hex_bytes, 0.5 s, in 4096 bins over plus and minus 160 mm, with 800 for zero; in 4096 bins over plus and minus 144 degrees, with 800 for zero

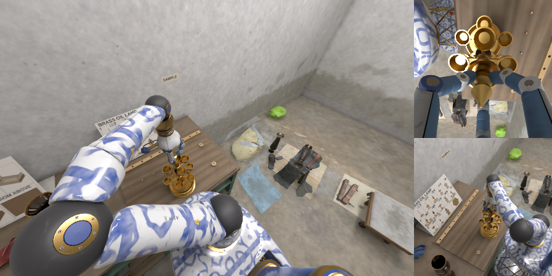R -143 508 348, 2 100 -1, -17 1 99, 19, tips 0 -19 145, 15 9 144, -15 9 144. Base. Camera 826, 0 75 66, 100 0 0

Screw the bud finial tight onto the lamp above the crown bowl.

7FE7F780280980AB51F7D800800800800800800800800800800800800
